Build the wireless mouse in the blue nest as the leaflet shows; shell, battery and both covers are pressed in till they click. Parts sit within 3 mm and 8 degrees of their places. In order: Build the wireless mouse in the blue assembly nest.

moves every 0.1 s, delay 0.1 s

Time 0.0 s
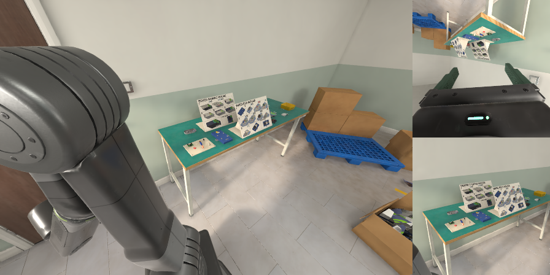C535 R433608347538533587408518534110e464516286 E480534

hold
B501498500
B504493500
R501500501 B508485500
B512477500
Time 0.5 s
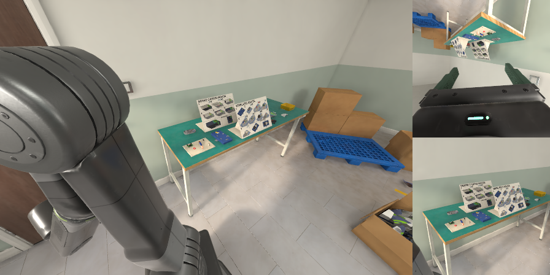C535 R433608347538532587408518534110e464516286 E480534

B516470500
B520464500
B523459500
B525453500
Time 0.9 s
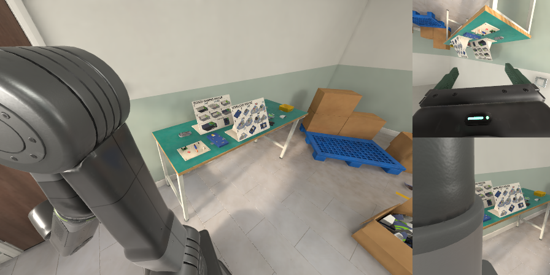C535 R433608347538532587408518534110e462516284 E480534

B527449500
B529445499
B531442499
B532441500
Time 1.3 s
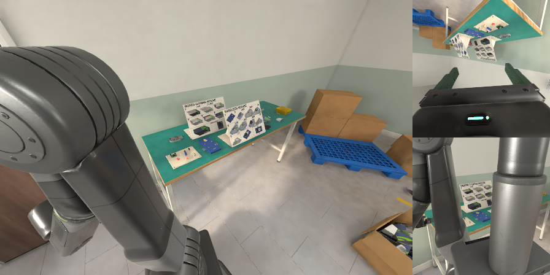C535 R433608347538532587408518534110e461516283 E480534

B533440500
B533440500
B532441500
B530443500
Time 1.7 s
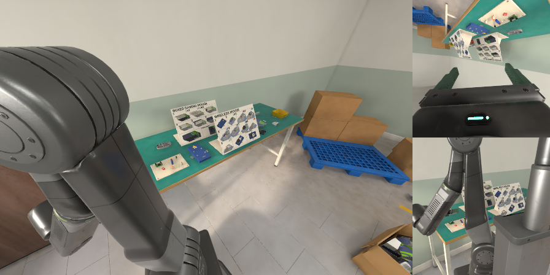C535 R433608347538533587408518534110e461516283 E480534

B529445500
B528449500
B525454499
B522459499
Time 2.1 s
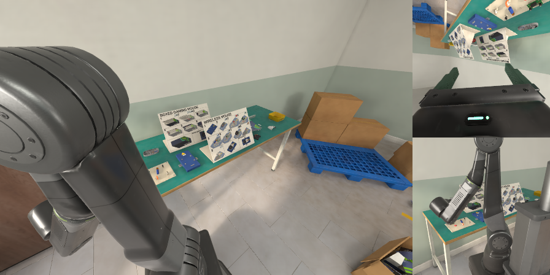C535 R433608347538533587408518534110e461516283 E480534

B519464500
B516471500
B512478500
B508485500
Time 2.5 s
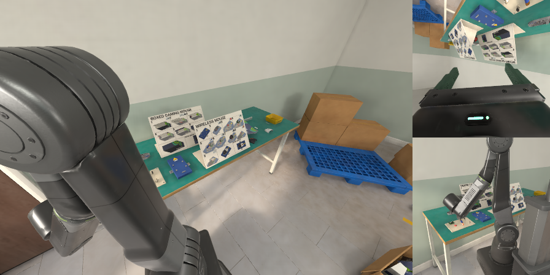C535 R433608347538533587408518534110e462516284 E480534

B504493500
hold
hold
hold
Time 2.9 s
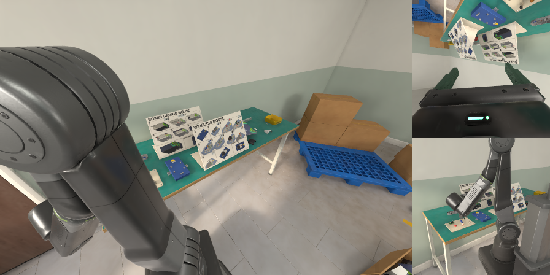C535 R433608347538533587408518534110e464516286 E480534

hold
R500501502499503501464
R497509511497516503500
R493517520495530506500
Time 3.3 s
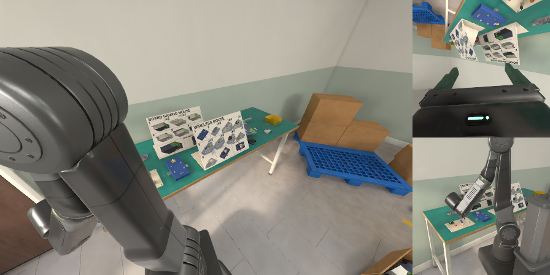C535 R432608348542534584409517538109e463516286 E480534

R489521523495536507500
R489521523496536508500
R489520522497536509500
R488520522497537510500
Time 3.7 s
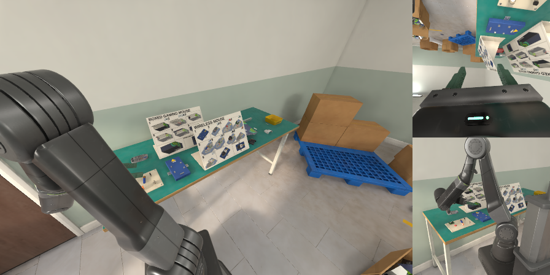C535 R428617358574546549440512579074e442523297 E480534

R487519522499537510500
R486518522500536509500
R485518522501536509500
R484518523503536510500
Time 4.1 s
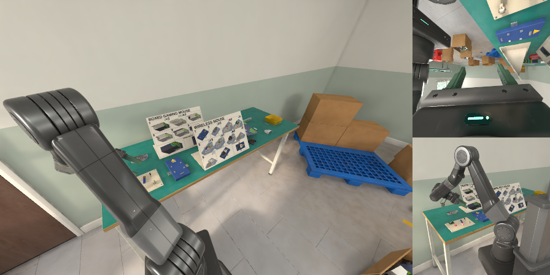C535 R422626368581558502492509599074e428534315 E480534

R483516523504536509500
R482515524505536508500
R481516525506536508500
R481515526507536508500
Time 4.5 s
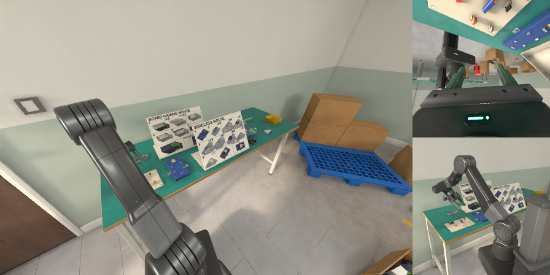C535 R413634378563569464546504589074e424545333 E480534

R481514527508537507500
R480513528508537505500
R479513530509536504500
R479513531510536504500
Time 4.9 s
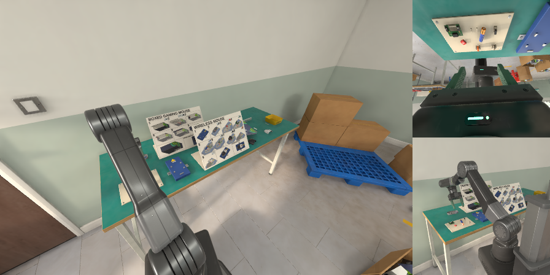C535 R404640391530579446586501551074e427554347 E480534

R480512532510537503500
R481512533510537501500
R480512534510537500500
R480512534510537499500
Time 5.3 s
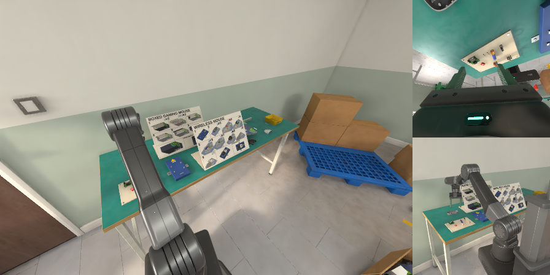C535 R395646406499587451600500497074e431559356 E480534

R482512534510537497500
R482512534510537496500
R483512535510537495500
R484513534509536494500
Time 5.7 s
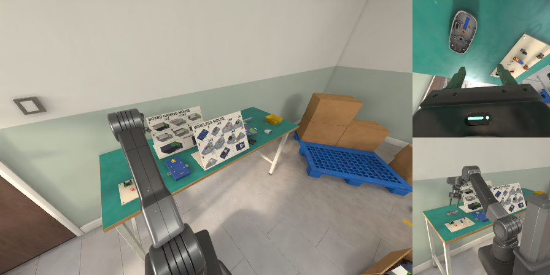C535 R386652422480593470582499443074e432562359 E480534

R488518528508536493500
R493522518506534493500
R497514508504521496500
R499504501503507498500
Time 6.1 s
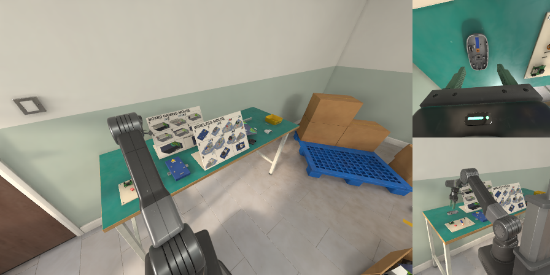C535 R382660433479597489543499410074e429567361 E480534

hold
hold
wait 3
R502499499
hold
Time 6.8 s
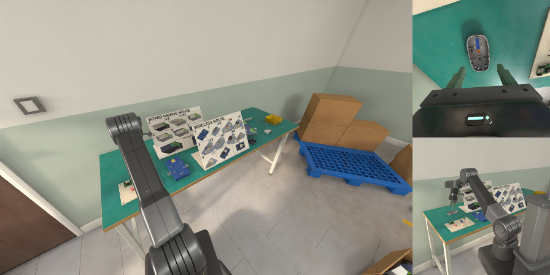C535 R382660433480598491541500409074e429566360 E480534

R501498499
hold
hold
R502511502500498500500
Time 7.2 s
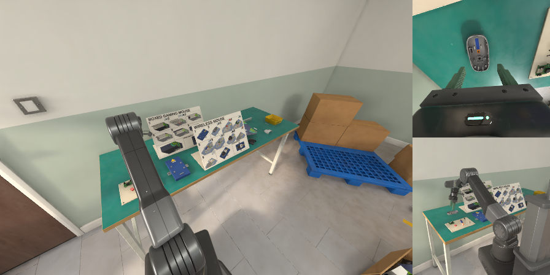C535 R382660433480598491541500409074e429566360 E480534

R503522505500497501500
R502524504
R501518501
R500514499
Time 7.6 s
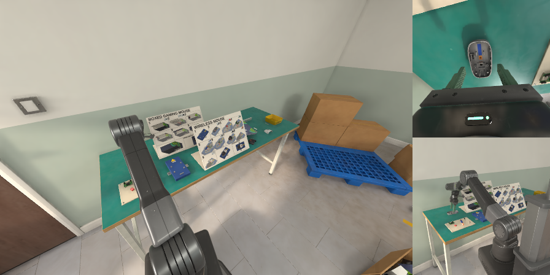C535 R383668435480597491543500410074e428571362 E480534

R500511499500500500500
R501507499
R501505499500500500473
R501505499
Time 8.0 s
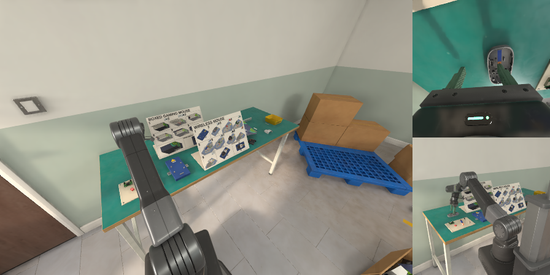C535 R382672435480597490543500410074e427573364 E480534

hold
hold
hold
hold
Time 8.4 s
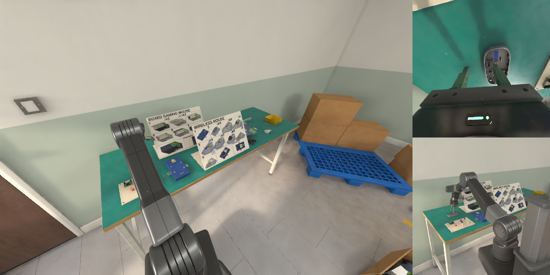C535 R382672434480597489543498410048e427574364 E480534

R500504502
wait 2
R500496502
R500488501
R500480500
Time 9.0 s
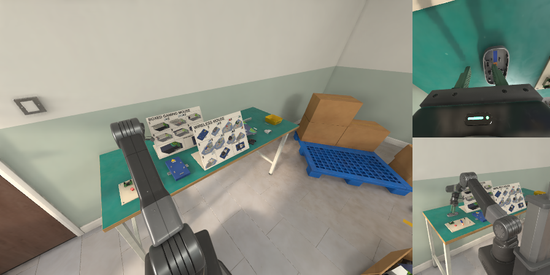C535 R382672435480597489543499410047e427574364 E480534

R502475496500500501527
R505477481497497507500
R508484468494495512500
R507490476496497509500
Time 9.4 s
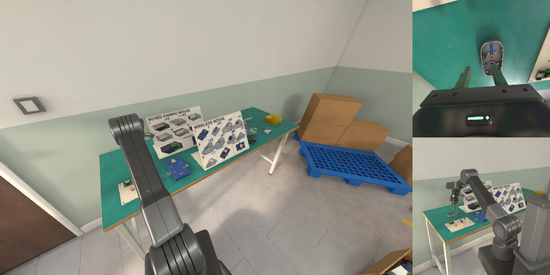C535 R383663431476596487545500411047e431566361 E480534

hold
hold
hold
hold
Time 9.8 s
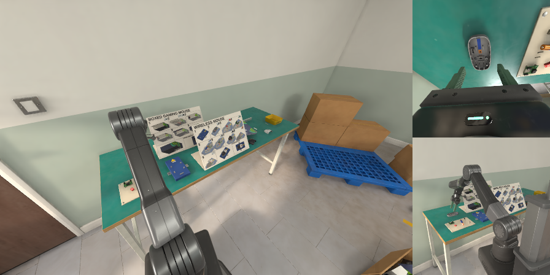C535 R385661425469594484547500412074e434561359 E480534

hold
R500515499499499500500
R500529499
R501527500
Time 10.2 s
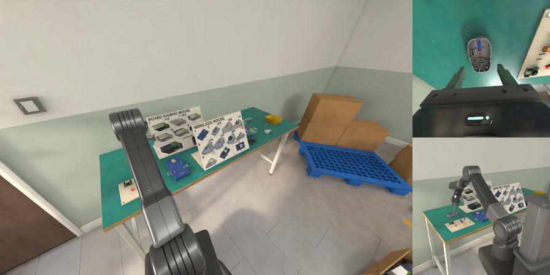C535 R384666425469593482548499412074e433562360 E480534

R501516499
R501509499
R500505499
hold
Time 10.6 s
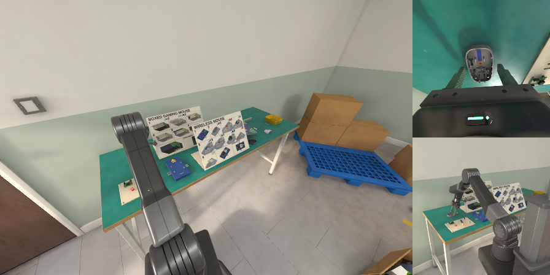C535 R385673425469593482548499412074e432567362 E480534

R501500499
R501499500500500501473
R501499500
hold
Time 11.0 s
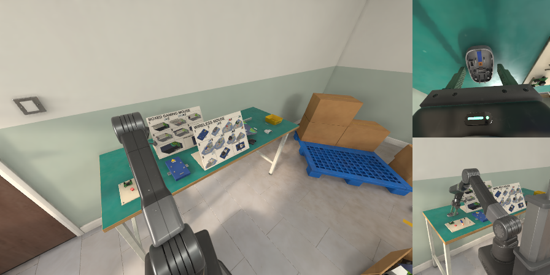C535 R385673425468593482548500412074e432567362 E480534

hold
hold
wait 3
R500493499
R501485499500502500500
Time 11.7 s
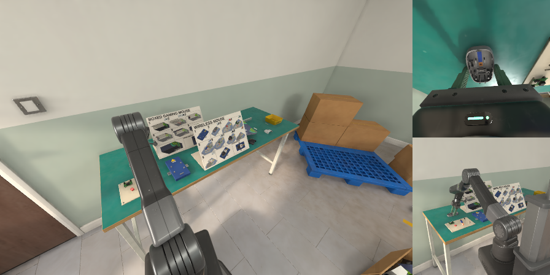C535 R385673425468593482548500412057e432567362 E480534

R503470500501511500500
R508460499500520500500
R522465495500525500500
R536478492500527500500
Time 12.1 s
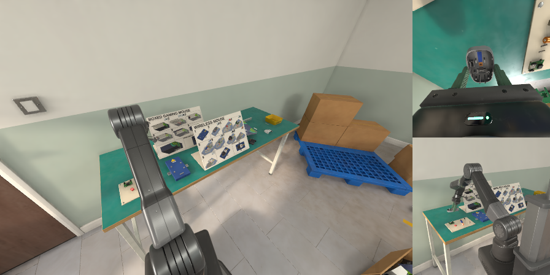C535 R387660425465593490528500404057e435558358 E480534

R544488490500526500500
R547496489500524499500
R547499489500523499500
R547499489500522500500
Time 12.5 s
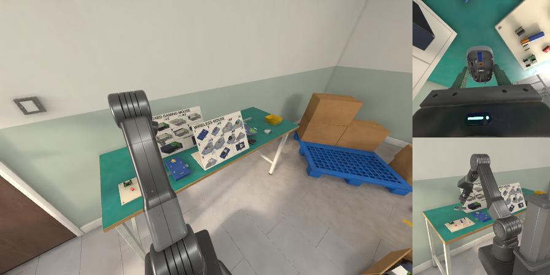C535 R406656421464593504489500401057e446544349 E480534

R548499488500522500500
R548500488500522499500
R548500488500522499500
R548499488500523500500
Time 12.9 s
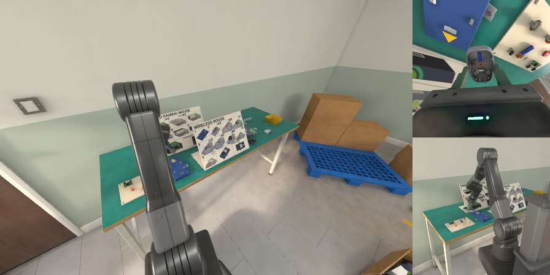C535 R427656416468593516456500410057e456535342 E480534

R548499489500523500500
R547501489500523499500
R541509490500523499500
R532516492500522500500
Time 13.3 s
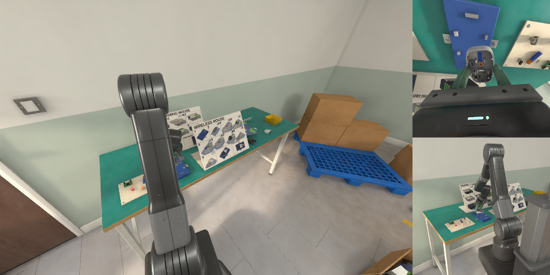C535 R448656411475593526427500431057e464530337 E480534

R518513495500514500500
hold
hold
hold
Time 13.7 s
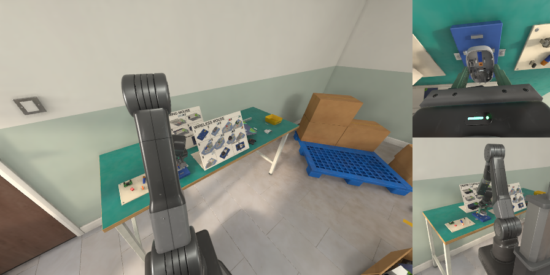C535 R455661409480593530417500445057e466530338 E480534

R500499499
hold
R500500499
R501503500
R501505500
R501505500
